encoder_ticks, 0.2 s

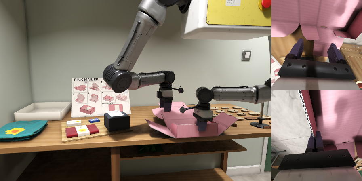R joints 0 17 -71 104 5 -88 -20, 155 -11 49, 1 0 -100, 100 3 1, 2. L joints 9 32 -55 116 26 -93 -30, 294 142 126, 0 0 -100, -100 -3 0, 74. Torso joints 553. Base. Camera -626 417 366, 98 -11 -15, -11 -99 1
2044,2244,1241,3236,2103,1050,1821,2,2154,2416,1428,3362,2344,985,1708,74,553,0,0,2048

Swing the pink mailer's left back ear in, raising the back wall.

2044,2243,1241,3234,2105,1046,1822,0,2181,2404,1436,3334,2363,983,1692,74,553,0,0,2048
